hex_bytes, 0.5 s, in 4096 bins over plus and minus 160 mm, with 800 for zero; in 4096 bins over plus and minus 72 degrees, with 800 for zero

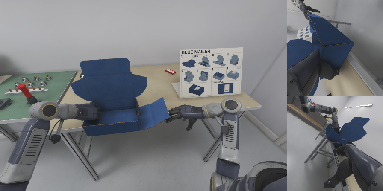R 165 482 377, -42 90 10, -89 -43 16, 96, tips 15 -18 120, 21 98 126, 4 99 125, -13 99 122, -28 99 105. L -267 478 429, -17 73 66, -99 -13 -11, 10, tips 14 -35 124, 21 -63 125, 4 -55 125, -13 -55 121, -28 -57 110. Base. Camera 1361, 0 62 78, 100 0 0

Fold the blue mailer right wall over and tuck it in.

7A6C415A88AA77A6954297FE8B08307FE75980180074D8088017667FB8067568267FF7FC7FF800800800FFF80D7A57E480082B7F38068107FE800816801800800800800800800
